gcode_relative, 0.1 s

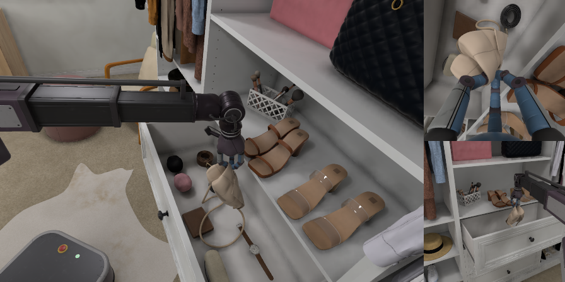R 457 -703 305, 12 -13 -98, 70 -70 18, 0, tips 0 -8 148, 6 4 149, -4 5 148. Camera -138 -801 917, 73 22 -65, 37 -92 10

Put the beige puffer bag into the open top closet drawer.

G91 G1 X0.0 Y-0.1 Z-5.9 A0.0 B0.0 C0.0 S52.2
